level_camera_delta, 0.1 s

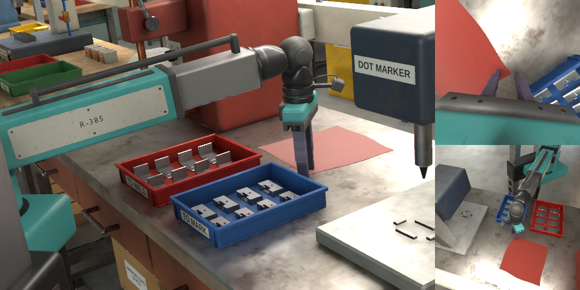R 128 588 1388, 1 100 3, -35 3 -93, 40. Camera 601, -4 34 94, 99 12 0

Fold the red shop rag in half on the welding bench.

R501501505501500500474
